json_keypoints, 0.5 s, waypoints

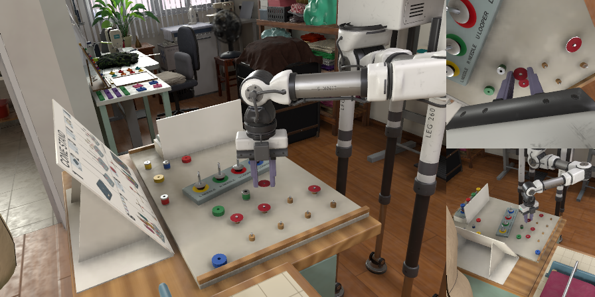R 642 79 65, 0 0 -100, -81 58 0, 28. Base. Camera 1040 666 501, -41 -80 -44, -86 50 -10
{"arm": {"points": [642.1, 78.8, 185.1, 661.1, 65.2, 65.0, 622.4, 93.0, 65.2]}, "base": [0.0, 0.0, 0.000]}

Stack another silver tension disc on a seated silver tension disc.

{"arm": {"points": [749.9, -41.7, 222.0, 758.6, -48.6, 102.1, 742.0, -36.0, 102.0]}, "base": [-0.2, 0.1, 0.000]}
